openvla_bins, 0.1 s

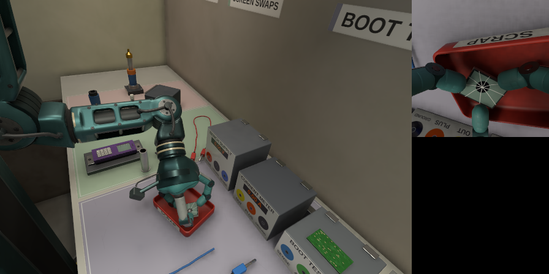R -35 180 505, 23 87 44, -4 -44 89, 37, tips 0 -25 135, 24 14 136, -24 14 136. Base. Camera 468, 7 -79 -61

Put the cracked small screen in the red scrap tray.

128 128 128 128 128 128 38 128 126 128 129 128 128 127 128 128 128 128 128
